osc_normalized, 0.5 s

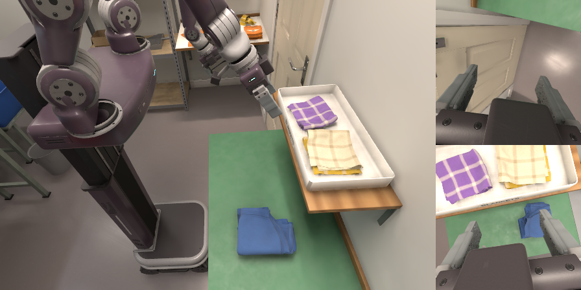R 494 -123 1266, 54 -7 -84, -3 -100 6, 90. L 374 352 1081, 51 1 -86, -86 0 -51, 90. Base. Camera 371 -630 1653, -4 68 -73, 100 -2 -7

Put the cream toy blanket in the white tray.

[-0.002, 0.005, 0.002, 0.000, 0.000, 0.000, -0.92, 0.000, 0.002, 0.000, 0.000, 0.000, 0.000, -0.91, 0.000, 0.000, 0.000]
